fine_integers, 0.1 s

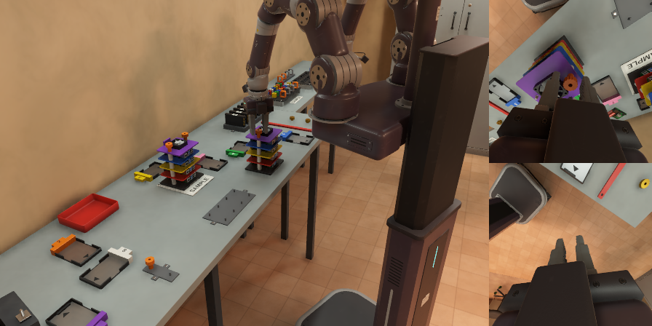R 391 -294 1067, 0 0 -100, 87 -50 0, 21. L 434 113 1018, 1 0 -100, 43 90 0, 37. Base. Camera -554 1022 1604, 67 -57 -47, -66 -75 -4
39104,-29375,106709,-27170,-15757,-18,2076,43351,11257,101828,6864,30590,34,3706,0,0,0

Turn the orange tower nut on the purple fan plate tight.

39100,-29376,106713,-27169,-15756,-18,2075,43359,11224,101849,6869,30587,35,2005,-1,3,0
